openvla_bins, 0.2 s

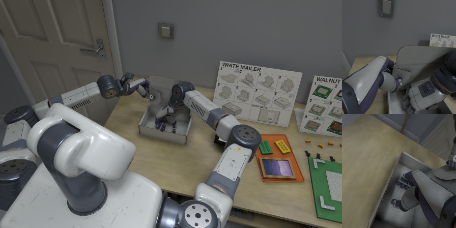R -15 72 1133, 19 82 54, -90 -7 42, 44, tips 15 17 124, 21 77 125, 4 75 125, -12 77 121, -28 78 109. L -74 -77 1115, 71 56 42, -20 73 -65, 4, tips 13 -43 120, 21 -61 124, 4 -64 124, -13 -64 122, -27 -65 109. Base. Camera 894, 2 -69 -72

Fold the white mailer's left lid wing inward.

128 128 128 128 128 128 144 128 128 128 128 128 128 128 129 128 128 128 128 128 128 128 128 128 128 128 128 128 0 128 125 128 128 130 127 128 130 127 128 130 128 128 130 128 128 128 128
